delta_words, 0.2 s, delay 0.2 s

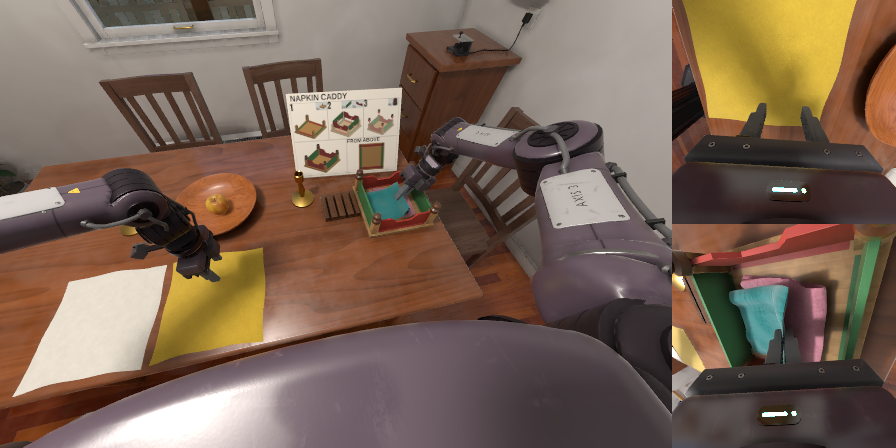R 227 613 529, -46 89 -9, 87 47 18, 3. L -318 555 233, 1 100 0, -20 0 98, 50. Base. Head -12 56. Camera 666, 0 83 56, 100 0 0

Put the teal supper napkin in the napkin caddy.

R right 10 down 6 away 2 tipaway 0 close 3 L right 0 tipaway 0 B500500500
